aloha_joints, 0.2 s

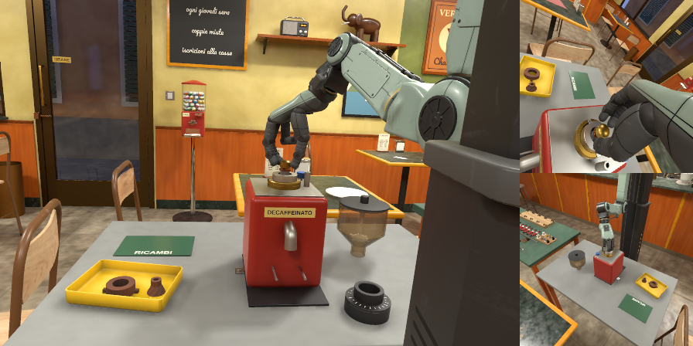R joints -21 1 114 22 -85 -34, 471 247 283, 1 0 -100, 51 86 0, 30, tips 20 31 149, 31 81 150, 8 81 149, -13 48 80. Torso joints 835. Camera -325 216 418, 97 11 -21, 12 -99 5
[-0.368, 0.013, 1.995, 0.377, -1.477, -0.601, 0.26, 0.020, 0.031, 0.149, 0.031, 0.081, 0.150, 0.008, 0.081, 0.149, -0.013, 0.048, 0.080, 0.835]

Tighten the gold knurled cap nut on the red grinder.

[-0.312, 0.097, 1.893, 0.548, -1.625, -0.915, 0.27, 0.020, 0.031, 0.149, 0.031, 0.081, 0.150, 0.008, 0.080, 0.149, -0.013, 0.048, 0.079, 0.835]
